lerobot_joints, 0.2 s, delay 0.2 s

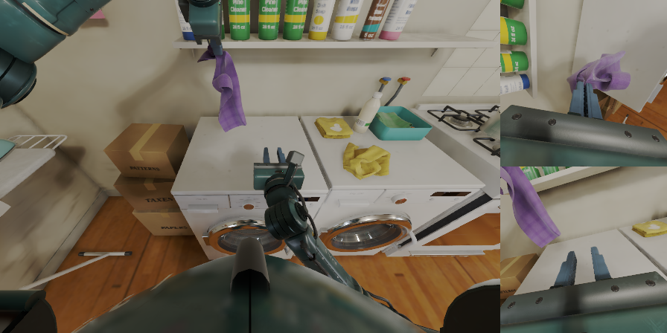R joints 8 8 -44 130 -46 -65 43, 468 -63 1057, 100 1 -8, 1 -100 -1, 26. L joints 110 21 -75 82 69 -93 -33, 591 77 1279, 66 0 -75, -75 1 -66, 3. Torso joints 428. Base. Head 0 45. Camera 112 0 1358, 71 0 -71, 0 -100 0
{"right_j1.pos": 8.3, "right_j2.pos": 7.8, "right_j3.pos": -44.3, "right_j4.pos": 129.7, "right_j5.pos": -46.0, "right_j6.pos": -65.4, "right_j7.pos": 43.3, "right_grip.pos": 24, "left_j1.pos": 110.3, "left_j2.pos": 20.7, "left_j3.pos": -75.4, "left_j4.pos": 81.7, "left_j5.pos": 69.2, "left_j6.pos": -93.4, "left_j7.pos": -32.9, "left_grip.pos": 3, "t1.pos": 427.6, "forward.pos": 0.0, "left.pos": 0.0, "turn_left.pos": 0.0, "pan.pos": 0.0, "tilt.pos": 45.0}

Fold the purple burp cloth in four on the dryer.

{"right_j1.pos": 8.3, "right_j2.pos": 7.8, "right_j3.pos": -44.4, "right_j4.pos": 129.7, "right_j5.pos": -46.0, "right_j6.pos": -65.4, "right_j7.pos": 43.3, "right_grip.pos": 24, "left_j1.pos": 110.3, "left_j2.pos": 20.7, "left_j3.pos": -75.4, "left_j4.pos": 81.8, "left_j5.pos": 69.2, "left_j6.pos": -93.4, "left_j7.pos": -32.9, "left_grip.pos": 0, "t1.pos": 427.6, "forward.pos": 0.0, "left.pos": 0.0, "turn_left.pos": 0.0, "pan.pos": 0.0, "tilt.pos": 44.9}
